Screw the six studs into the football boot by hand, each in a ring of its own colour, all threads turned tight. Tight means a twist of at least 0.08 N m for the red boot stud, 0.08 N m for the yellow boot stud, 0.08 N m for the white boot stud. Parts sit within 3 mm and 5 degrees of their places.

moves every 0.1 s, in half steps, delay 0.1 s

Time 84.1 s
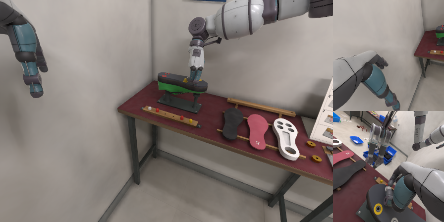C534 R536581428502600501464501407002t524542632i528573635m509556579e630488401 L426536336501600499551499414119t521513652i530370654m506370654e429570243

R500502503500612503500
R502502501500598503500e586480463
R502502501500584503500
R502502501502574501500
R502502501502564501500e537472481
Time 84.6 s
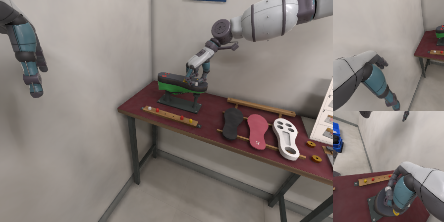C534 R537581429501600499404501472002t524541632i528572635m509556579e652484392 L426536336501600499551499414119t521513652i530370654m506370654e429570243

R502502501502556501500
R502502501502552501500
R502502501503550500500e516490490
R502502501501548498500e520510488
R502502501500550500500
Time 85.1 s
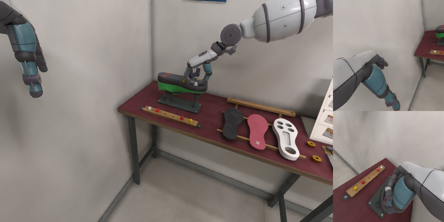C534 R537580429501600500402501522002t524541632i528572635m509556579e659478388 L426536336501600499551499414119t521513652i530370654m506370654e429570243

R502502501500552500500
R502502501503552500500
R503502503503554500500
R503502503500562500500
R502502501500570500500
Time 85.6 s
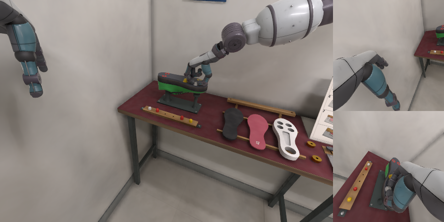C534 R538580429501600500422501563002t524541632i528572635m509556579e662483387 L426536336500600499551499414119t521513652i530370654m506370654e429570244

R502502501503578500500e470520517
R503502500501590498500
R501502498501602498500e425522539
R500502497501612498500
R501502496500616497500e393528546
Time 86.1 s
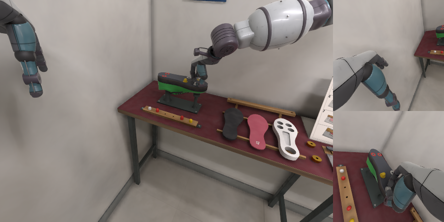C534 R538581428499600499484501599002t523541632i528572635m509556579e653489391 L426536336500600499551499414119t521513652i530370654m506370654e429570243

R501502496500618497500t505514494
R500502494498618496500e389536535
R497504495498618496500
R495504496498614496500e403522522
R494504498498580496500e429500516
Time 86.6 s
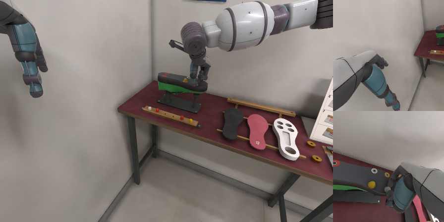C534 R539580427497600500577502564002t520541633i528571635m509556579e629498400 L426536336500600499551499414119t521513652i530370654m506370654e429570244

R496504502498536496500t508514493i501490494
hold
hold
Rt508512494i502491495
Rt503505498i500496498
